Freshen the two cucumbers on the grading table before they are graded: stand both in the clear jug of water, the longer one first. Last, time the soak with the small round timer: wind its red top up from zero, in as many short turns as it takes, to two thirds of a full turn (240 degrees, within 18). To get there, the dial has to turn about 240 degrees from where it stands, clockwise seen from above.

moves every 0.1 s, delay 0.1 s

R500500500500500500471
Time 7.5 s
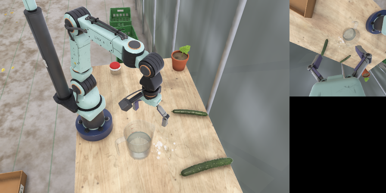C549 R504640355500600500418500557092e453587399

R501501498500501499500
R504504495500502498500
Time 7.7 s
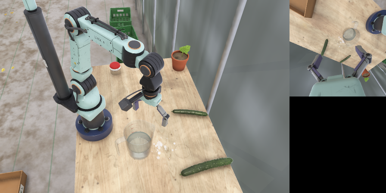C549 R504640354501600500418501558085e453587399

R508510488501505495500
R513517482502508492500
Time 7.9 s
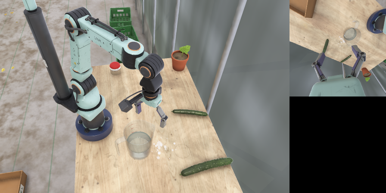C549 R505641353502600500419502559063e454587398

R518526477504511489500
R523534474505513487500
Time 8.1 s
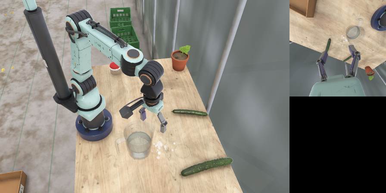C549 R508645349508600502424505564063e455588394

R525542475506514486500
R526548478506514485500
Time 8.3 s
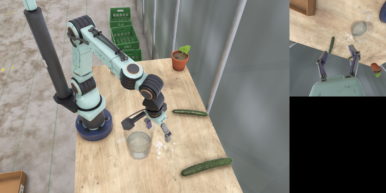C549 R514654343519598505432510572063e458590389

R526552485507514486500
R526554490508514487500
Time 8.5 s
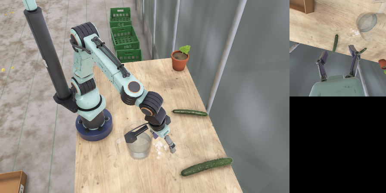C549 R519663341528596507439512578063e460592384

R526556496509513488500
R526557501509512488500
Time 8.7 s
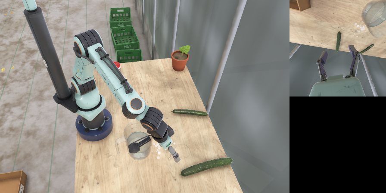C549 R522671340534594509445512582063e463595379

R526557506509511489500
R525556510509510489500e516524473
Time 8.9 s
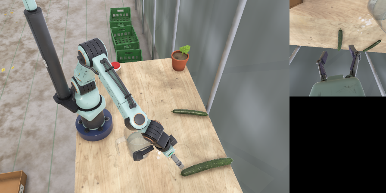C549 R527681341541590512451510587063e467599374

R524556513509510490500e516527472
R524555515509509491500
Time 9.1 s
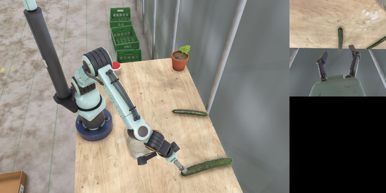C549 R532693344549586515459508591063e469604369

R522552516509508492500
R520547515509507493500
